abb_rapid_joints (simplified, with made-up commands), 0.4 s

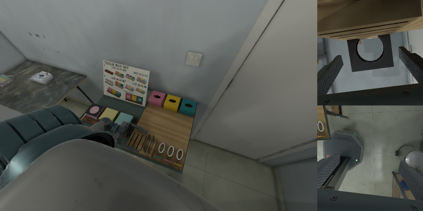R joints 105 69 -70 139 -60 107 -105, 351 -330 551, 0 0 -100, 0 -100 0, 128. L joints -26 33 4 91 114 -78 69, 290 270 78, 18 -95 -26, 98 19 0, 122. Torso joints 922. Base. Camera 115 38 838, 50 30 -81, 52 -86 0
T_ROB_R: MoveAbsJ [105.0,69.1,-70.2,138.9,-59.9,107.2,-104.5], v10, fine, tool0;
T_ROB_R: g_MoveTo 128.0;
T_ROB_L: MoveAbsJ [-25.9,33.4,4.3,90.5,113.8,-77.5,69.0], v10, fine, tool0;
T_ROB_L: g_MoveTo 121.7;
Set_torso [922.1];
Set_base [0.0,0.0,0.0];

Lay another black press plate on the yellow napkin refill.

T_ROB_L: MoveAbsJ [-25.6,32.6,3.2,92.2,112.6,-75.9,70.4], v40, fine, tool0;
Set_base [0.0,0.1,0.0];
